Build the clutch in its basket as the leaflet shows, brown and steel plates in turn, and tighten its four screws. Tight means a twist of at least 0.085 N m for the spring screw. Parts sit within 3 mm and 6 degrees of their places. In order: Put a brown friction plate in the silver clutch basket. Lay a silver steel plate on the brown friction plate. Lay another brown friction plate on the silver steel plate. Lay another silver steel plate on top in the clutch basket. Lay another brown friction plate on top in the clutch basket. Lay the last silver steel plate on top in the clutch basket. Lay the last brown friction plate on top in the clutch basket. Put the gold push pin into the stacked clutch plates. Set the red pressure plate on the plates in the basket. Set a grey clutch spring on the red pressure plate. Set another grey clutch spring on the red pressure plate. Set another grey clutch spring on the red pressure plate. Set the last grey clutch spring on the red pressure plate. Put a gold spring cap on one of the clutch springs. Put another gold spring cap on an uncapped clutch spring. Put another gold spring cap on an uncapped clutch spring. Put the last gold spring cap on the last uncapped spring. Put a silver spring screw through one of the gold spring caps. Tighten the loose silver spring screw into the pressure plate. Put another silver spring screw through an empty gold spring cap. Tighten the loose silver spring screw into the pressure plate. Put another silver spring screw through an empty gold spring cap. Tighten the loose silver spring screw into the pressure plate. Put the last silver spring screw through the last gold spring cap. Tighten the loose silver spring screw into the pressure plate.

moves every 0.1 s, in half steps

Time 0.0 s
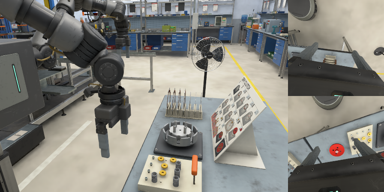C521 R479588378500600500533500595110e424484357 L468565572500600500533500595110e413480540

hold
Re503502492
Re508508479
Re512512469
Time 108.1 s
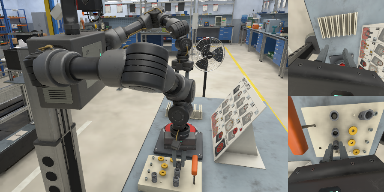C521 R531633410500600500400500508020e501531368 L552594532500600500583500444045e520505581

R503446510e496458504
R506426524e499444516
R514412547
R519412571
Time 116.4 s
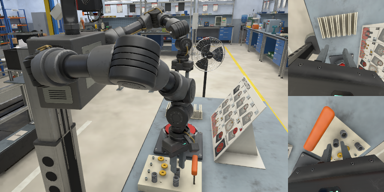C521 R528631401500600500419500442029e496527361 L552594532500600500583500444045e520505581

R498522502
R500510500
hold
hold
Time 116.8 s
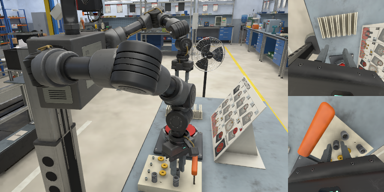C521 R528634401500600500419500442029e497530362 L552594532500600500583500444045e520505581

hold
R500500500500500500471
hold
hold
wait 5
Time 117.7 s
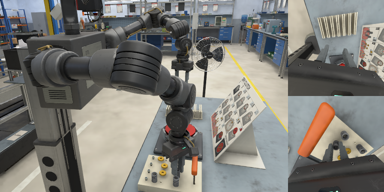C521 R528634401500600500419500442020e497530362 L552594532500600500583500444045e520505581

R498488500
R498474502
R501448510e494458502
R502428522
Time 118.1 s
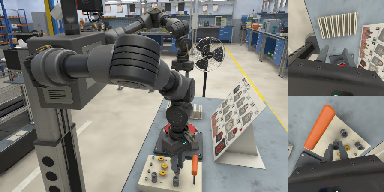C521 R528628402500600500419500442020e496527362 L552594532500600500583500444045e520505581

R505414546
R507414570
R509428596
R513448615e539464587
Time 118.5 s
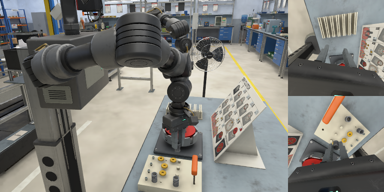C521 R530614415500600500419500442020e498516369 L551594532500600500583500444045e520505581

R514472629e546480603
R514488635e547496613
R512500637e543508615
R512500635e535508616
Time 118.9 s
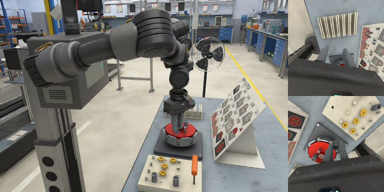C521 R533611441500600499419499442020e507514389 L552594532500600500583500444045e520505581

R514500633e529510618
R514500629e521510615
R510500612e512506601
R509500592e506508584
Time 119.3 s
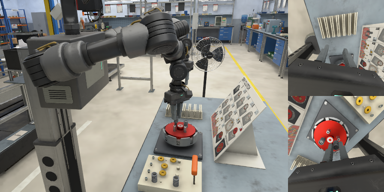C521 R535611464499600500419499442020e511516411 L552594532500600500583500444045e520505581

R507498562e502506558
R503500538
R501504516
R500508506
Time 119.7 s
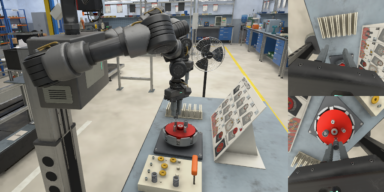C521 R536612471500600500419500442020e512517419 L552594532500600500583500444045e520505581

R500510500
R500508500
hold
hold
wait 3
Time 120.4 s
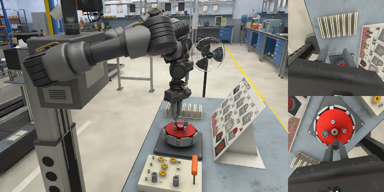C521 R536613471500600500419500442020e512518420 L552594532500600500583500444045e520505581

R500502498
R500504498
R500506498
R500508500
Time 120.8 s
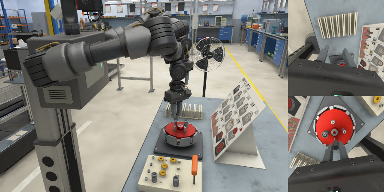C521 R536614470500600500419500442020e512519420 L552594532500600500583500444045e520505581

R500510500
R500512500
R500512500
R498512500
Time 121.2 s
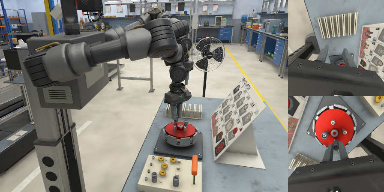C521 R536616470500600500419500442020e513520420 L552594532500600500583500444045e520505581

R498512500
R498512500
R500510500
R500510500
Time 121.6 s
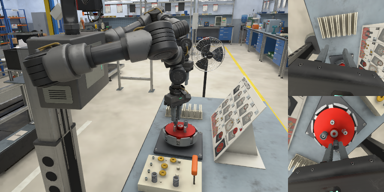C521 R536618471500600500419500442020e513522420 L552594532500600500583500444045e520505581

R500510500
R500512500
R500512498
R500512498
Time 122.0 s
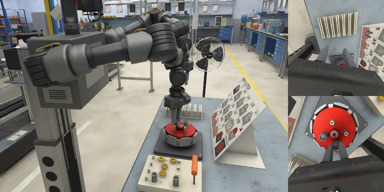C521 R536621471500600500419500442020e513523420 L552594532500600500583500444045e520505581

R500510498
hold
hold
R500500500
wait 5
R500500500500500500515
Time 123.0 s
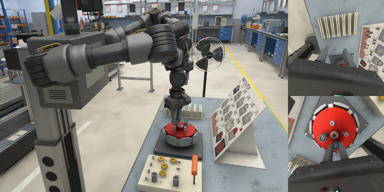C521 R536621470500600500419500442020e513524420 L552594532500600500583500444045e520505581

R500500500500500500509
hold
hold
hold
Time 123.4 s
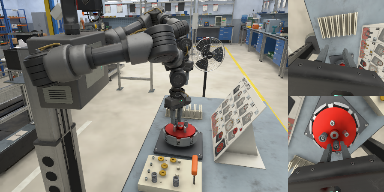C521 R536621470500600500419500442029e513524420 L552594532500600500583500444045e520505581

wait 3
R498484500
R498468498
R500448494
R499442484500498500500
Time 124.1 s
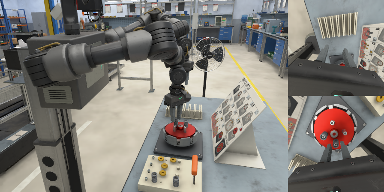C521 R536617470500600500419500442029e513521419 L552594532500600500583500444045e520505581

R495452458500494500500
R490474425500490500500
R488492391500486500500
R484498369500484500500e481482385
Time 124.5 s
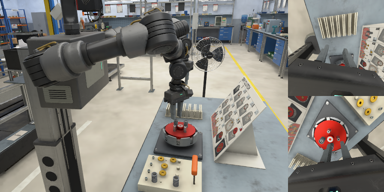C521 R534610458500600500422500437029e511516407 L552594533500600500583500444045e520505581

R483500359500484500500e471478376
R481498359500484502500
R481500359500482502500
R482502361500482500500
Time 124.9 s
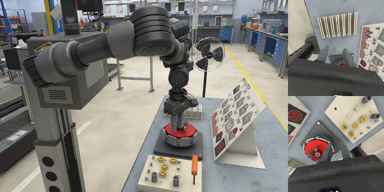C521 R531610432500600500430500429029e505513384 L552594532500600500583500444045e520505581

R481518359500482500500
R484532361500482500500e450516401
R484550363498484500500
R485558375498484500500
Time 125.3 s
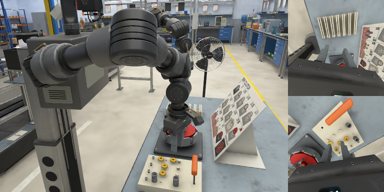C521 R528615406500600500438500421029e495515364 L552594532500600500583500444045e520505581

R487552401500488500500e461552429
R491536432500492500500e470544448
R495518464500496500500
hold
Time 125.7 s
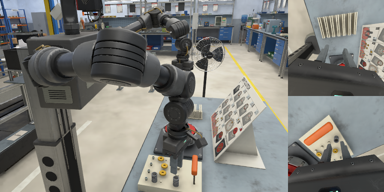C521 R525623391500600501443500418029e489523353 L552594532500600500583500444045e520505581

hold
hold
hold
hold
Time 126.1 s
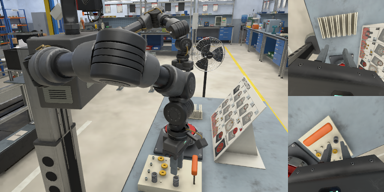C521 R526623391500600500444500417029e488523353 L552594532500600500583500444045e520505581

R500506500
R500514502
R498526504
R498536504
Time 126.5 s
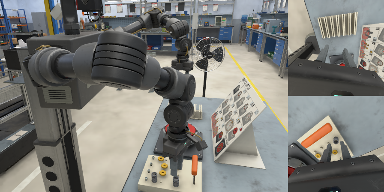C521 R525626391500600500444500417029e489525353 L552594532500600500583500444045e520505581

R500542502
R500542500
R500534500
R500524500
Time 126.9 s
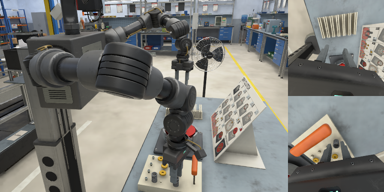C521 R525633391500600500443500417029e491530354 L552594532500600500583500444045e520505581

hold
hold
hold
R500500500500500500471
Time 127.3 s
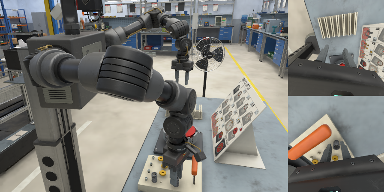C521 R526635392500600500444500417029e491531354 L552594532500600500583500444045e520505581

hold
hold
hold
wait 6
R500490502
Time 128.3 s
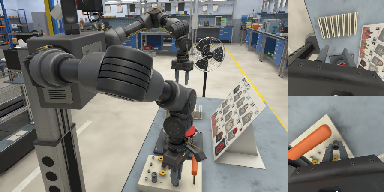C521 R526635391500600500444500417020e491531354 L552594532500600500583500444045e520505581

R500476502
R503450510
R506430522
R513416543e508442525
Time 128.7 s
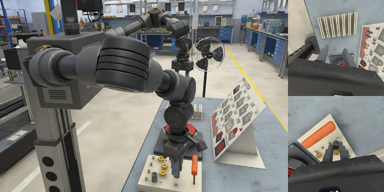C521 R526625394500600500443500418020e490526354 L552594532500600500583500444045e520505581

R517414563e519438543
R525426588e535448566
R528446606e546464583
R533470620
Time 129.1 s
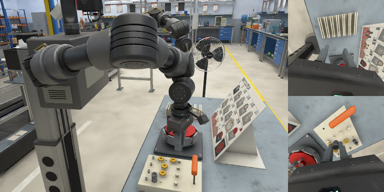C521 R531612410500600500444500417020e496516365 L551594532500600500583500444045e520505581

R536486628
R536498630
R536500630
R533500624
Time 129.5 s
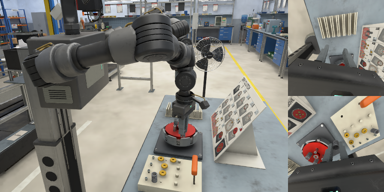C521 R538611434499600500444500417020e506517385 L552594532500600500583500444045e520505581

R533498620e531504614
R528500604
R524500584
R516500559
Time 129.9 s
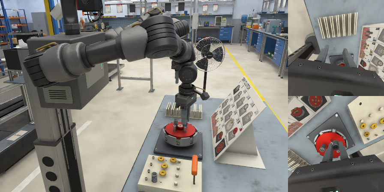C521 R544611453499600500444499417020e511518405 L552594533500600500583500444045e520505581

R509500537
R503504516
R500508504
R500510500
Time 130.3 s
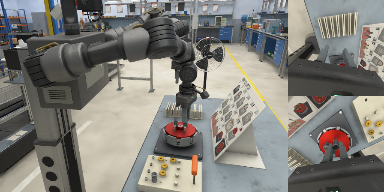C521 R544613457500600500444500417020e512519410 L552594532500600500583500444045e520505581

R500508500
hold
hold
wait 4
R500502500
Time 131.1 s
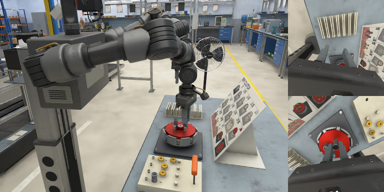C521 R544613457500600500444500417020e512520410 L552594532500600500583500444045e520505581

R500506500
R500510498
R500512498
R500512498
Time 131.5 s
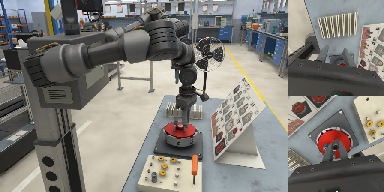C521 R544615456500600500444500417020e513521410 L552594532500600500583500444045e520505581

R500512500
R500510500
R500510500
R498510500
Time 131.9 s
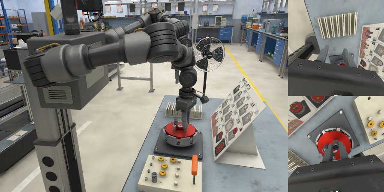C521 R545617456500600500444500417020e513523410 L552594532500600500583500444045e520505581

R498512500
R498512500
R500512500
R500510500
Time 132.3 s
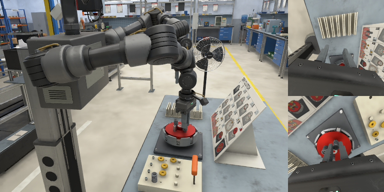C521 R544619456500600500444500417020e513524410 L552594532500600500583500444045e520505581

R500510500
R500510500
R500510500
hold
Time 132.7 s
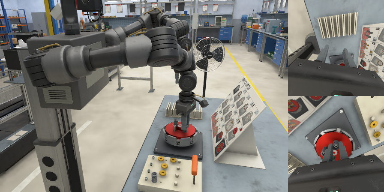C521 R544621456500600500444500417020e514526410 L552594532500600500583500444045e520505581

hold
hold
R500500500500500500515
R500500500500500500509
hold
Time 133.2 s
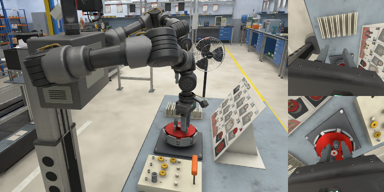C521 R545622456500600500444500417035e514526410 L552594532500600500583500444045e520505581

hold
hold
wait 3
R500488500
R498472498
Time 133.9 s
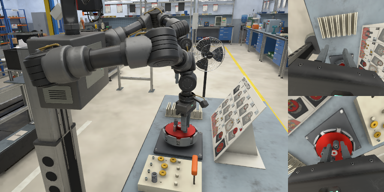C521 R544621457500600500444500417029e514526410 L552594532500600500583500444045e520505581

R498452498
R495442492
R484452473
R470468450500502500500e486468443
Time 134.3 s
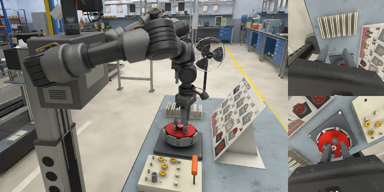C521 R543612455500600500444500417029e512519407 L552594532500600500583500444045e520505581

R454488421500504500500e481476413
R443496402500504500500
R433500389500504500500
R433500389500504500500
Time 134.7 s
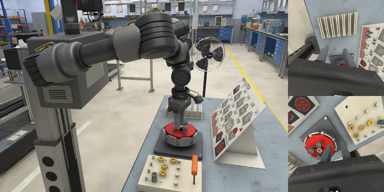C521 R533610438501600500442500419029e507516389 L552594532500600500583500444045e520505581

R433502389500506502500
R433508389
R433522389500504502500e444512396
R432538389500504500500e440520400
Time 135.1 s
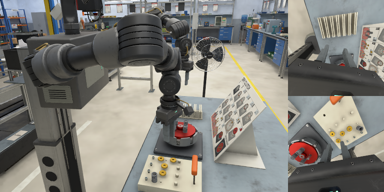C521 R521612418500600500439501421029e498517367 L552594532500600500583500444045e520505581

R434550393500506500500
R439554402
R454546425498504502500
R470532450
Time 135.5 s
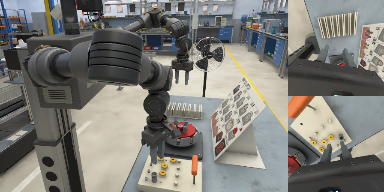C521 R509621399500600501437501422029e486523351 L551594532500600500583500444045e520505581

R486516475
hold
hold
hold
